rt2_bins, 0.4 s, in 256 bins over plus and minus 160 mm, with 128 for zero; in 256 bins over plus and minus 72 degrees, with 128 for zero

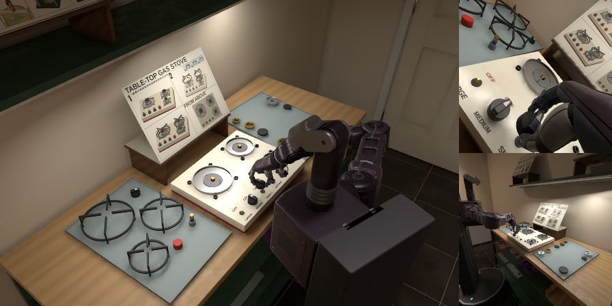R 421 -122 909, 1 0 -100, 82 58 1, 29, tips 13 18 104, 21 60 105, 5 60 105, -8 35 48, -18 34 43. Base. Camera -372 504 1873, 65 -41 -64, -53 -85 0

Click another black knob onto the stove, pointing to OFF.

0 132 115 117 128 128 125 211 128 128 128 128 128 128 128 128 128 128 128 128 128 128 128 128 128 128
